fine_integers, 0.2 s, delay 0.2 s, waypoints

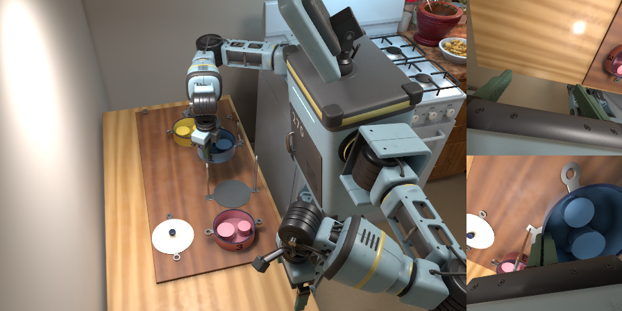R 364 -139 162, 0 1 -100, -63 -78 -1, 2. L 277 420 266, -1 0 -100, 0 -100 0, 110. Base. Camera 514 839 1097, -17 -70 -69, -97 23 0
36402,-13914,16173,-29502,10465,-19,209,27700,41983,26550,-31384,59,160,11000,0,0,0

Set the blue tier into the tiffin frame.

32202,-5707,21173,-31135,3959,51,0,27673,42061,26596,-31425,-11,7,11000,-53,29,0
